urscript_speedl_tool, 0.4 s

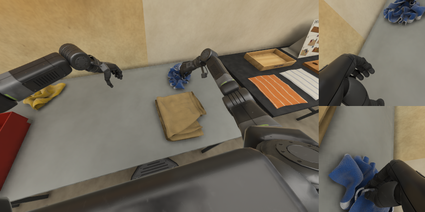R 186 524 624, 8 93 37, -100 5 9, 0, tips 15 39 125, 22 51 126, 4 50 127, -12 47 122, -28 49 109. L -239 413 444, 0 100 0, -42 0 -91, 58, tips 15 -10 124, 21 -83 125, 4 -83 125, -13 -83 122, -27 -86 109. Base. Head -14 54. Camera 595, 1 83 56, 100 -1 0

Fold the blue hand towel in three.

speedl(in_tool([-0.040, 0.002, -0.103, 0.00, 0.00, 0.00]), a=5) # right
rq_move(255) # right
set_thumb([0.000, 0.000, 0.000]) # right
set_index([0.000, 0.000, 0.000]) # right
set_middle([0.000, 0.000, 0.000]) # right
set_ring([0.000, 0.000, 0.000]) # right
set_little([0.000, 0.000, 0.000]) # right
speedl(in_tool([0.000, 0.000, 0.000, 0.00, 0.00, 0.00]), a=5) # left
rq_move(103) # left
set_thumb([0.000, 0.000, 0.000]) # left
set_index([0.000, 0.000, 0.000]) # left
set_middle([0.000, 0.000, 0.000]) # left
set_ring([0.000, 0.000, 0.000]) # left
set_little([0.000, 0.000, 0.000]) # left
set_base([0.000, 0.000, 0.000])
set_head([0.00, 0.00])
